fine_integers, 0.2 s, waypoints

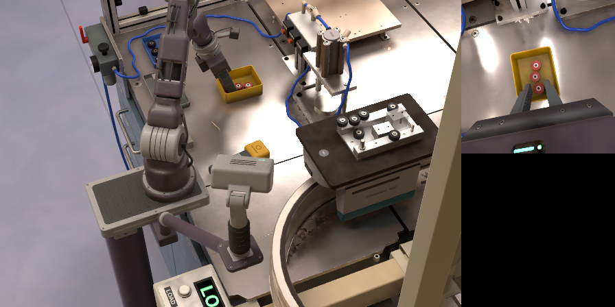R 386 329 33, 33 0 -94, -1 -100 0, 30. Camera -138 -1146 1457, 22 64 -74, 93 -37 -4
38625,32919,3268,30961,-171,5220,3040

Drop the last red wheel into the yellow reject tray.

38635,32910,3294,30961,-186,5218,4324
